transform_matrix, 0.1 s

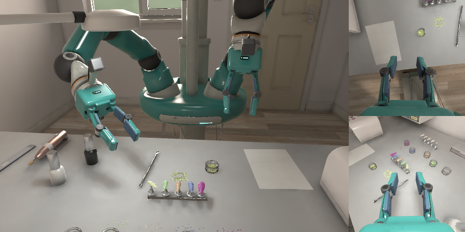R 755 -106 98, 56 68 -47, 77 -64 0, 40. L 637 136 119, 34 -5 -94, -15 -99 -1, 44. Camera 1162 48 331, -91 -11 -41, -11 99 -2
right matrix: 0.297 0.770 0.564 0.755 0.358 -0.638 0.682 -0.106 0.885 -0.001 -0.465 0.098; gripper: 0.040
left matrix: 0.928 -0.149 0.340 0.637 -0.142 -0.989 -0.046 0.136 0.343 -0.006 -0.939 0.119; gripper: 0.044

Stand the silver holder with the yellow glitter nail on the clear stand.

done
